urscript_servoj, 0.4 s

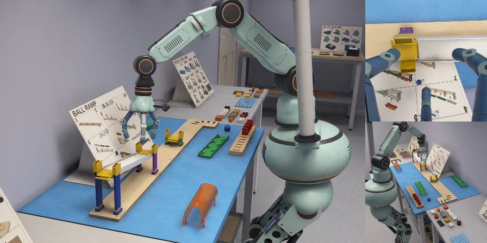R joints -34 36 84 4 48 -28, 465 353 160, 1 15 -99, 52 85 13, 91, tips 0 -53 146, 46 27 147, -46 27 147. Torso joints 272. Base. Camera -109 1710 679, 28 -91 -30, -95 -30 2
servoj([-0.5852, 0.6330, 1.4607, 0.0633, 0.8426, -0.4893])
rq_move(92)
set_thumb([0.000, -0.053, 0.146])
set_index([0.046, 0.027, 0.147])
set_middle([-0.046, 0.027, 0.147])
set_torso([0.272])
set_base([0.000, 0.000, 0.0000])

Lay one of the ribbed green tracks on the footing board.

servoj([-0.4326, 0.5553, 1.6134, 0.0657, 0.7960, -0.6311])
rq_move(91)
set_index([0.047, 0.027, 0.147])
set_middle([-0.047, 0.027, 0.146])
set_base([0.000, 0.000, 0.0001])
